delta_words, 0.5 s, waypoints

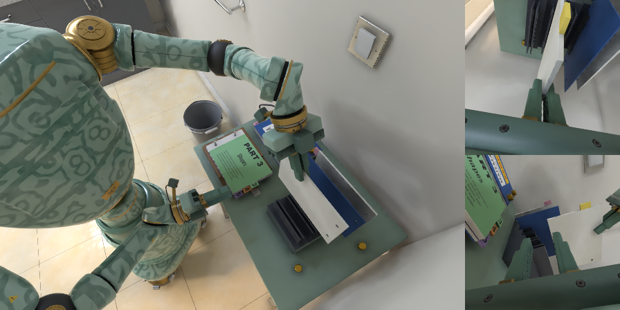R -71 632 269, 94 -5 35, -3 -100 -6, 30. L 111 481 243, 24 86 -45, 88 0 47, 5. Base. Camera 750, -7 85 53, 100 8 0

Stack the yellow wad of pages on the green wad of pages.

R left 40 up 23 near 27 tipaway 18 ccw 15 tipleft 2 L left 45 up 84 away 7 tipnear 6 cw 12 tipright 2 close 5 B500500500
